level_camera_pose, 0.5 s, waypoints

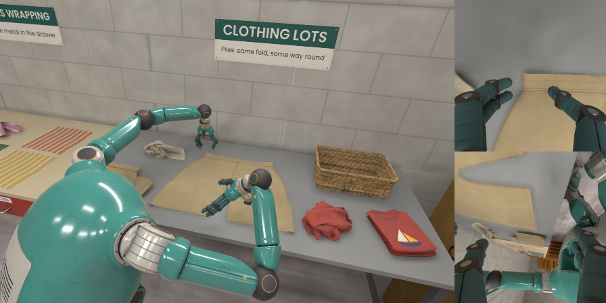R -20 677 776, -64 66 38, -32 22 -92, 126, tips 0 -75 146, 12 74 147, -12 74 147. L -83 757 1291, 4 98 21, 97 0 -23, 55, tips 0 36 145, 12 -35 146, -12 -35 146. Base. Camera 828, 2 52 85, 100 -4 0
R495669444436566538468522408126t500500500i500500500m500500500 L479689573504598521597500477055t500500500i500500500m500500500 B500500500

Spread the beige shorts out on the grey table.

R475665457438576521519540410126 L479689573504598520597500477055
